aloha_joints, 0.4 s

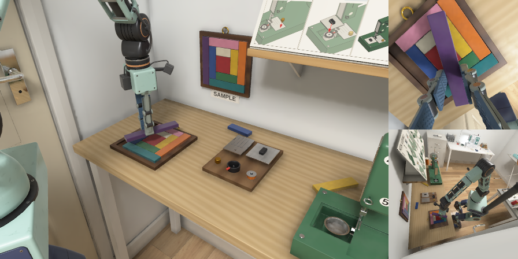R joints -35 29 7 114 -5 37 41, 365 291 842, 0 1 -100, 7 -100 -1, 27. Torso joints 310. Base. Camera 202 -432 1248, 35 79 -51, 91 -42 -3
[-0.610, 0.514, 0.124, 1.990, -0.095, 0.638, 0.722, 0.19, 0.310, 0.000, 0.000, 0.000]

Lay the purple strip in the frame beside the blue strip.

[-0.669, 0.581, 0.199, 1.895, -0.159, 0.672, 0.592, 0.15, 0.310, 0.000, 0.000, 0.000]
